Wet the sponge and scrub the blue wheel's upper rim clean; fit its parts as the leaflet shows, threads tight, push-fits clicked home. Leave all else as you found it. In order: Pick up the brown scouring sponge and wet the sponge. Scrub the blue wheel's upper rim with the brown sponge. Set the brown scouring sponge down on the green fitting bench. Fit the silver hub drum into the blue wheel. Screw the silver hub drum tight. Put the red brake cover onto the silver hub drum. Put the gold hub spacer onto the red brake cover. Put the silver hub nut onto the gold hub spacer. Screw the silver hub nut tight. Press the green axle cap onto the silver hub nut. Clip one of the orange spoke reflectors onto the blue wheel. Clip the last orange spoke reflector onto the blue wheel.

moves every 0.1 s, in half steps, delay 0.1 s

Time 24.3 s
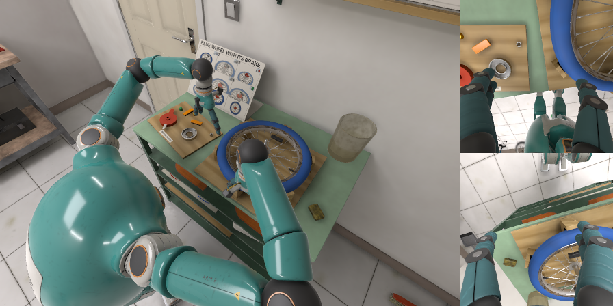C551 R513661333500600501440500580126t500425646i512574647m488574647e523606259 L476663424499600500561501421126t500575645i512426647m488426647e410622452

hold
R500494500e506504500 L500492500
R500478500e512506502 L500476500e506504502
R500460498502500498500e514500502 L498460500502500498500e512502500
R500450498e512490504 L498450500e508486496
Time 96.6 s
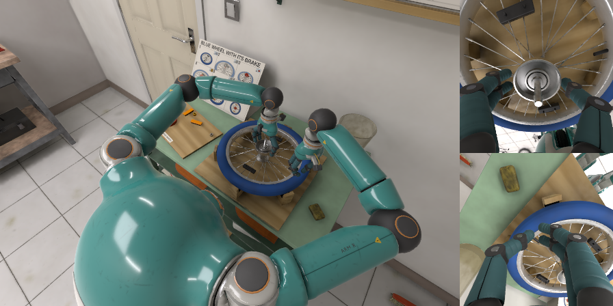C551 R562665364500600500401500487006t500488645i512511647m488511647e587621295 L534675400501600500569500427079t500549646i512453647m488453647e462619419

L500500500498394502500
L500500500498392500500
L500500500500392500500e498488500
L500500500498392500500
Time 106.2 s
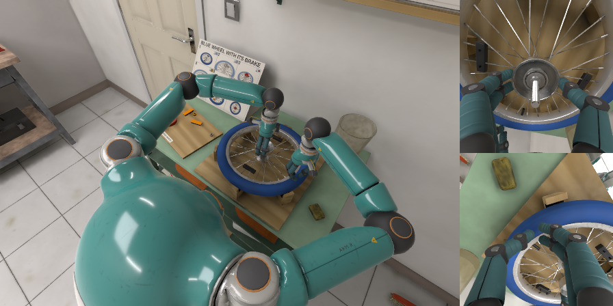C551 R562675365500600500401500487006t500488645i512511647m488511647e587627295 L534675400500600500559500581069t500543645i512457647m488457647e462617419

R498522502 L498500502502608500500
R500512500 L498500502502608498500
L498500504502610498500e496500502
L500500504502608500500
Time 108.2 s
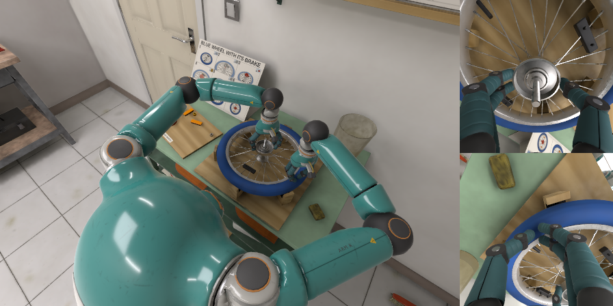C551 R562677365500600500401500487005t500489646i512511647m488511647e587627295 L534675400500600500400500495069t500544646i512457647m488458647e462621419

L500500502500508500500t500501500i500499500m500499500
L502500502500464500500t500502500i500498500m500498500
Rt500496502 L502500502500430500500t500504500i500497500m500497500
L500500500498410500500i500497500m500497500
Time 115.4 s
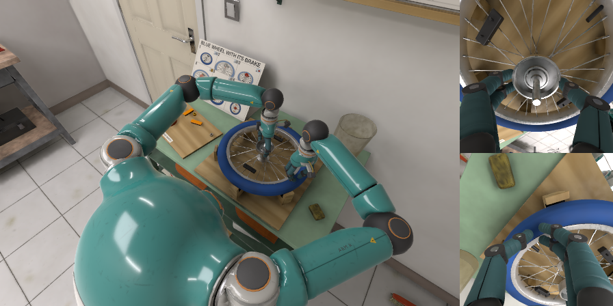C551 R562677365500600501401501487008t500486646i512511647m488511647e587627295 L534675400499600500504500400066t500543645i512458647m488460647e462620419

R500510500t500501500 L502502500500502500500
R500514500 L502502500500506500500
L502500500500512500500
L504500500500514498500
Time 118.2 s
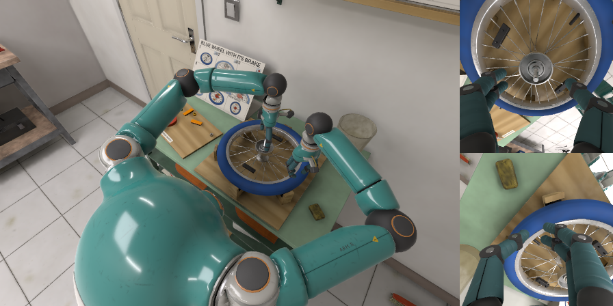C551 R562667365500600500401500487017t500481646i512518647m488514647e587623296 L532656401500600500501500400095t500557645i512445647m488444647e461610419

Rt500503500 L419462548500468500500
L404502557500464500500
R500500500t500501500 L398530561498462502500e391510533
L398538561498462502500e389506523
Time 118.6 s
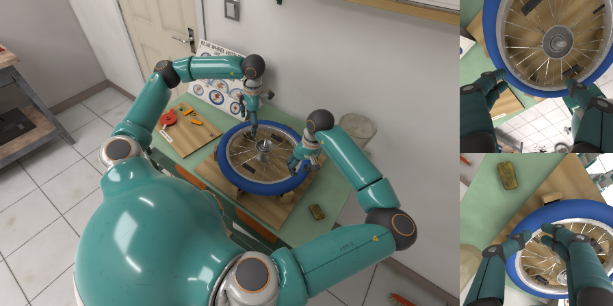C551 R562667365499600500401499487013t500484646i512515647m488514647e587623296 L512654413500600500527500404095t500557645i512445647m488444647e440609426

R500500500 L398540561500462500500
L398538559500462500500
L398538559498464502500
L400536561500464502500
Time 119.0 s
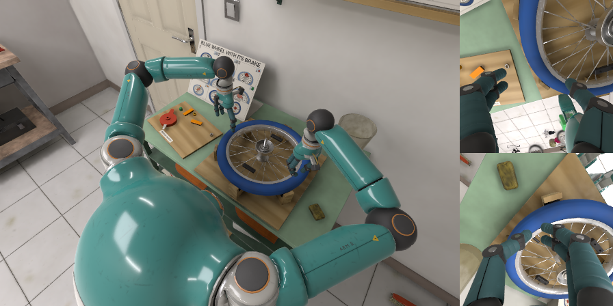C551 R562667365499600500401499487013t500484646i512515647m488514647e587622296 L489662426500600500554500416095t500557645i512445647m488444647e415611427

L400538561500462500500
L398538559500462500500
L396536561500462500500
L398536561500462500500
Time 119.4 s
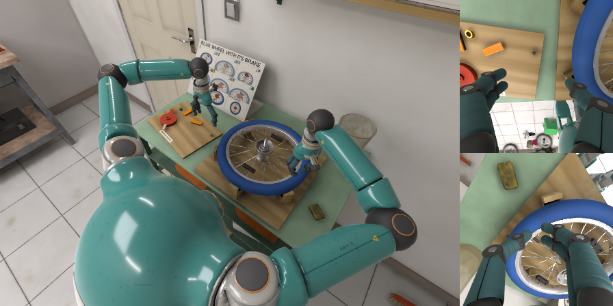C551 R562667365499600500401499487013t500484646i512515647m488514647e587622296 L466670439501600500576499435095t500557645i512445647m488444647e393611421

L400538561500462500500
L400538561500462500500
L400536561500464500500
L398536561500464500500
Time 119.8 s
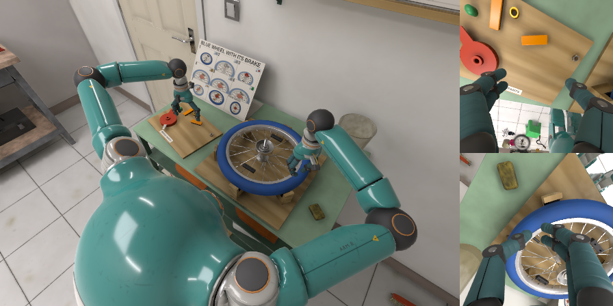C551 R562667365499600500401499487013t500484646i512515647m488514647e587622296 L444679452501600500591499459095t500557645i512445647m488444647e380608414

L398536561500468502500
L402536557500474502500
L416530549500482500500
L439522536502488500500
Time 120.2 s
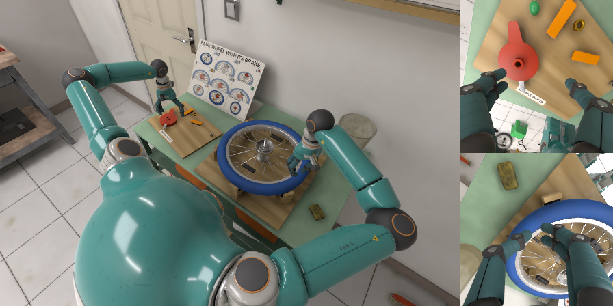C551 R562667365499600500401499487013t500484646i512515647m488514647e587622296 L422686464501600499598499479095t500557645i512445647m488444647e375607410

L463514523502494500500
hold
L498500502
hold
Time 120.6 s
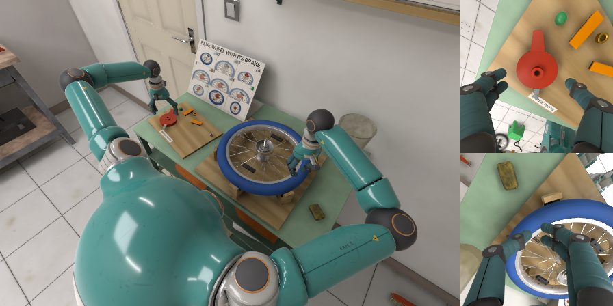C551 R562667365499600500401499487013t500484646i512515647m488514647e587622296 L417688467501600500598499481095t500557645i512444647m488444647e375607409

hold
hold
hold
hold
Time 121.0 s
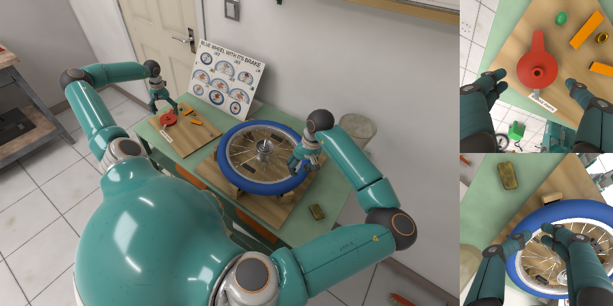C551 R562667365499600500401499487013t500484646i512515647m488514647e587622296 L417688467501600500598499481095t500557645i512444647m488444647e375607409

L502512500500498500500
L502526498500496500500
L500540498500496500500
L500548500
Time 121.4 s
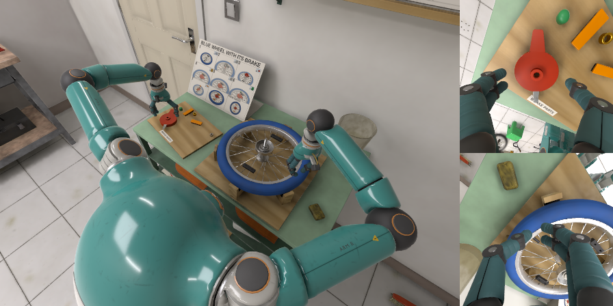C551 R562667365499600500401499487013t500484646i512515647m488514647e587622296 L417693467501600500599499483095t500557645i512444647m488444647e375609410

L502542500500498500500
L502530500
L500514500
hold
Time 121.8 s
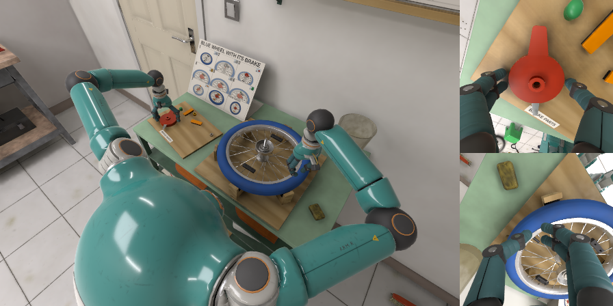C551 R562667365499600500401499487013t500484646i512515647m488514647e587622296 L418700467501600500599499484095t500557645i512444647m488444647e377611412

L500502500t500492500i500504500m500504500
Lt500491500i500505500m500505500
Lt500494500i500505500
Lt500503500i500505500m500505500
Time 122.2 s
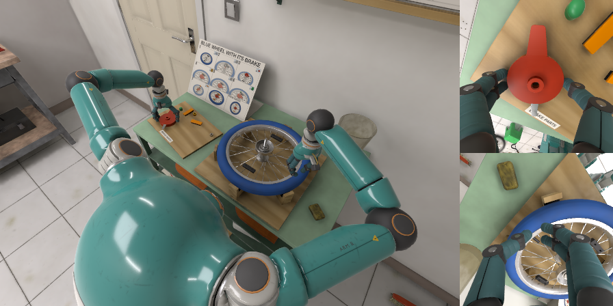C551 R562667365499600500401499487013t500484646i512515647m488514647e587622296 L418700467500600500599500484086t500550645i512447646m488446646e377611412

Li500505500m500506500
Li500501500
Lt500502500i500499500m500506500
Lm500506500
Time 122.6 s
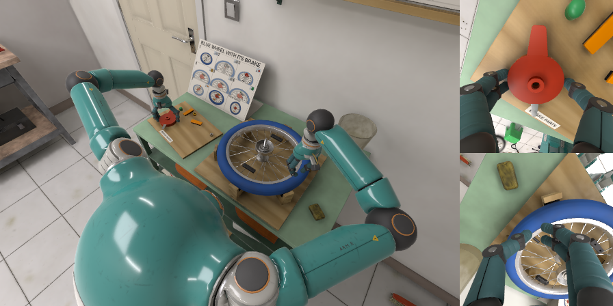C551 R562667365499600500401499487013t500484646i512515647m488514647e587623296 L418700467500600500599500484087t500554645i512449646m488450646e377611412

Lm500501500
Lt500490501i500507501m500506501
Lt500480500i500515500m500513500
Lt500474498i500520499m500519499
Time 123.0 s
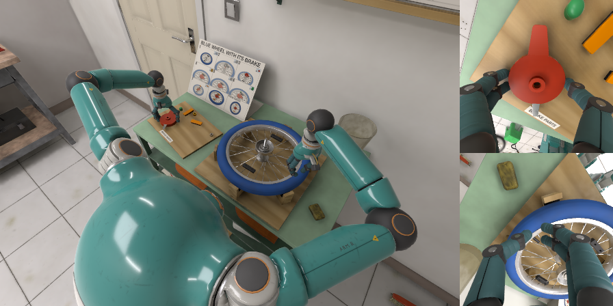C551 R562667365499600500401499487013t500484646i512515647m488514647e587622296 L418700467500600500599500484081t500550646i512451647m488452646e377611412

Lm500520499
Li500519499m500521499
hold
hold
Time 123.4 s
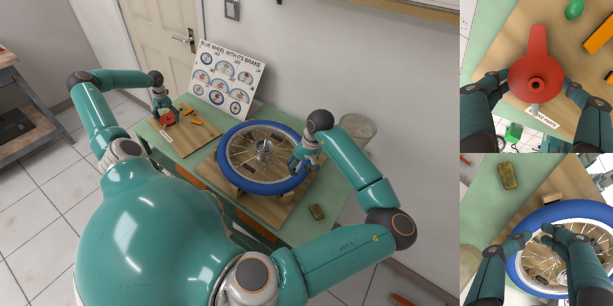C551 R562667365499600500401499487013t500484646i512515647m488514647e587623296 L418700467500600500599500484080t500549646i512451647m488452646e377611412

L500480500
L504456496
L524434485500504500500
L551426470500510500500
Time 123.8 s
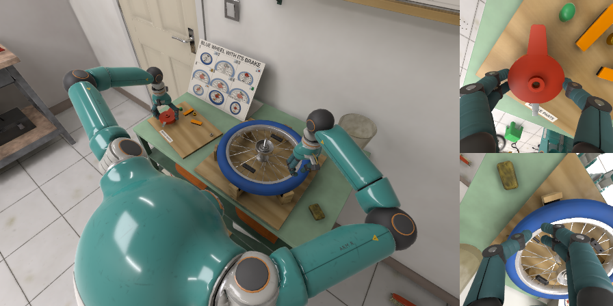C551 R562667365499600500401499487013t500484646i512515647m488514647e587622296 L420691466500600500599500483080t500549646i512452647m488453647e376608410

L577438454500522500500
L592454445500532500500
L598464441500542500500
L600464441500552500500t500477497m500515498
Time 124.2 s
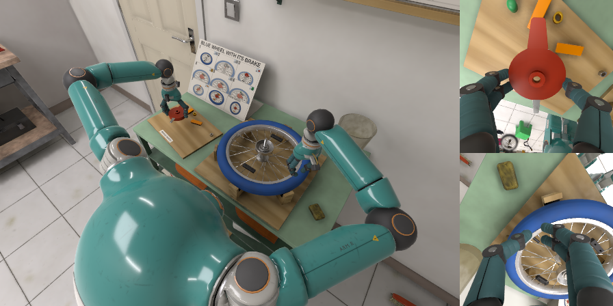C551 R562667365499600499401499487013t500484646i512515647m488514647e587622296 L439680454501600500592500460078t500549646i512452647m488456647e378608412

L600464443500556500500
L600464441500556500500
L600464441500556500500e565514536
L600464441500558500500e575508538
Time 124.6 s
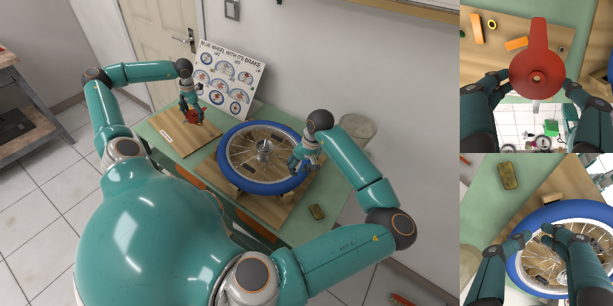C551 R562667365499600499401499487013t500484646i512515647m488514647e587622296 L462672442500600500566500425078t500549645i512452647m488456647e390612420

L600464443500558500500
L598468441498556500500
L600460443500556498500
L598464441500556500500
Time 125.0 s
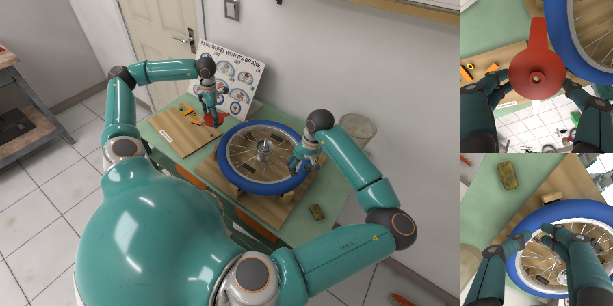C551 R562667365499600500401499487013t500484646i512515647m488514647e587622296 L484664429500600500528500404078t500549645i512452647m488456647e410615427

L600464441500556500500
L602464443500558500500
L600464443500556500500e608490491
L600464441500556498500e607478481
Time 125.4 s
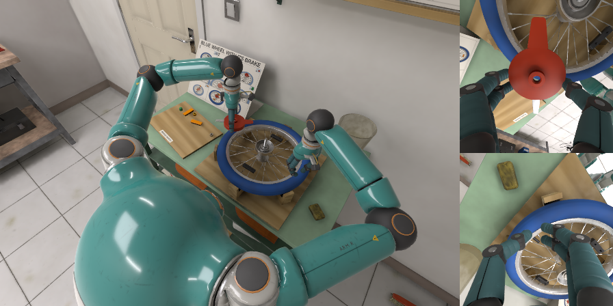C551 R562667365499600499401499487013t500484646i512515647m488514647e587623296 L507656416500600500484500401078t500549645i512452647m488456647e435614427

L600464441500556498500e605462469
L598472441502554500500e599470463
L590502447502546498500e589494465
L575540456500536498500e571518472
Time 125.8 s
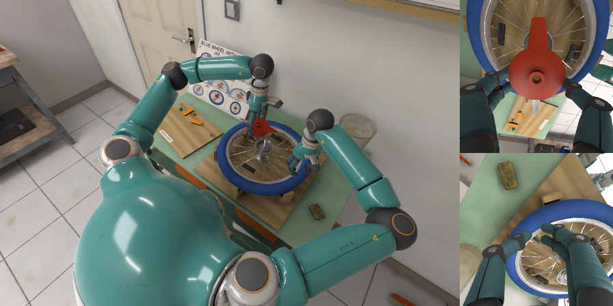C551 R562667365499600500401499487013t500484646i512515647m488514647e587622296 L526650405500600500450500413078t500549645i512452647m488456647e453609422

L547550475500524498500
L516546492500514498500
L500528500
L498508500500502500500
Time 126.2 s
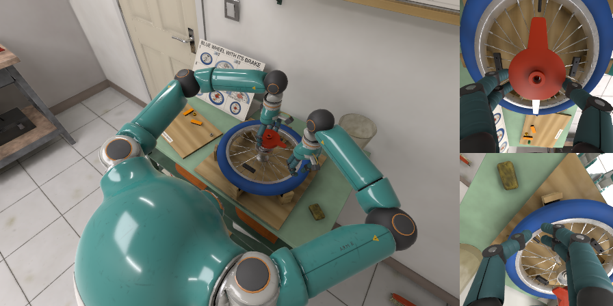C551 R562667365499600500401499487013t500484646i512515647m488514647e587623296 L534661400500600500436500423078t500549645i512452647m488456647e463614418

hold
hold
hold
hold
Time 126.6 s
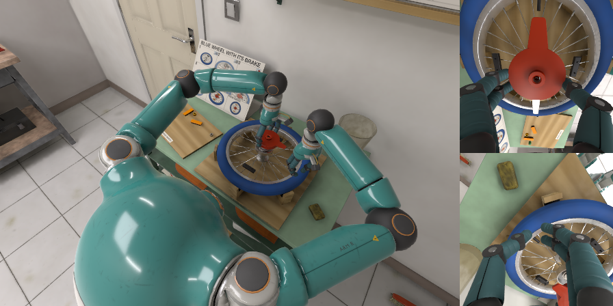C551 R562667365499600500401499487013t500484646i512515647m488514647e587623296 L534661400500600500436500423078t500549645i512452647m488456647e463614418

hold
L494504506500498500500
L488506512
L490504510
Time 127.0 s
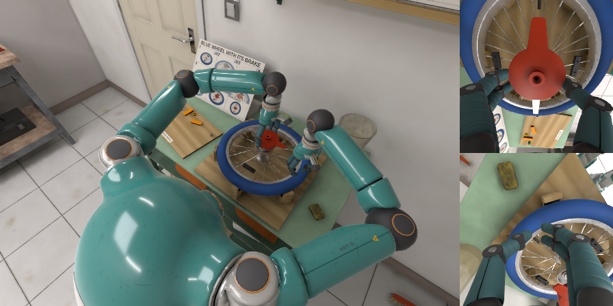C551 R562667365499600500401499487013t500484646i512515647m488514647e587623296 L533662401500600500437500423078t500549645i512452647m488456647e461614419

L496500504
hold
hold
L500502500
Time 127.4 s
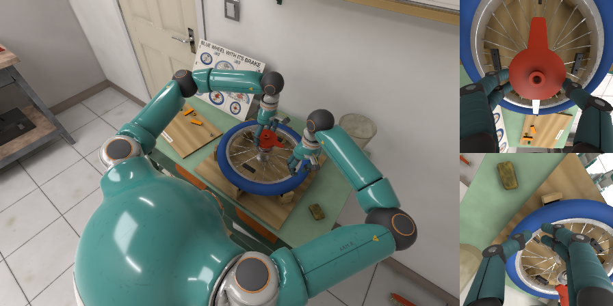C551 R562667365499600500401499487013t500484646i512515647m488514647e587623296 L533662402500600500437500423078t500549645i512452647m488456647e461615419

L500506500
L500510500
L500512500
L500512500
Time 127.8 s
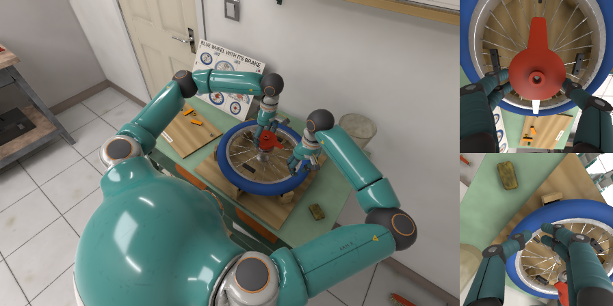C551 R562667365499600500401499487013t500484646i512515647m488514647e587623296 L533664402500600500437500423078t500549645i512452647m488456647e461615420

L500510500
L500510500
L500510500
L500510500
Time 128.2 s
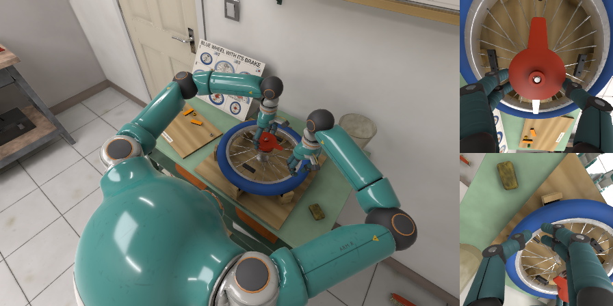C551 R562667365499600500401499487013t500484646i512515647m488514647e587623296 L533666402500600500437500423078t500549645i512452647m488456647e460617420

L500510500
L500510500
L500510500
L500510500
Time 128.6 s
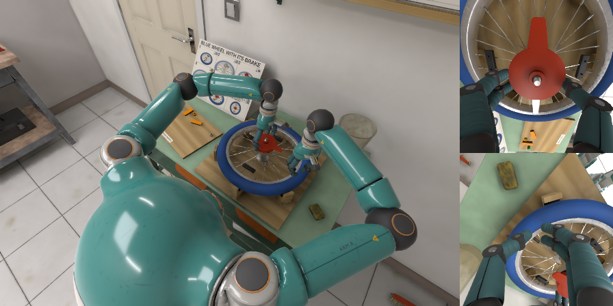C551 R562667365499600500401499487013t500484646i512515647m488514647e587623296 L533669402500600500437500423078t500549645i512452647m488456647e460618420

L500512500
L500512500
L500510500
L500508500
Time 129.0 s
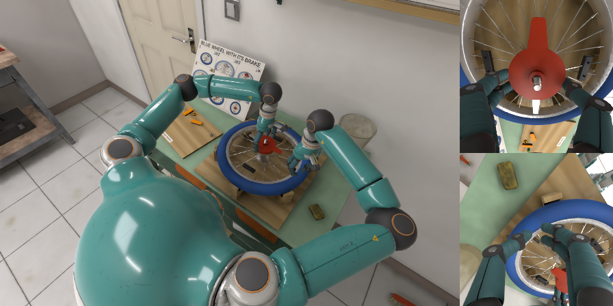C551 R562667365499600500401499487013t500484646i512515647m488514647e587623296 L533671402500600500437500423078t500549645i512452647m488456647e460619420

L500510500
L500510500
L500510500
L500510500
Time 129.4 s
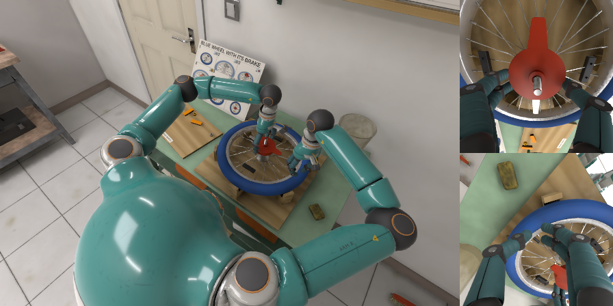C551 R562667365499600500401499487013t500484646i512515647m488514647e587623296 L533674402500600500437500423078t500549645i512452647m488456647e460621420

L500510500
L500500500
hold
hold
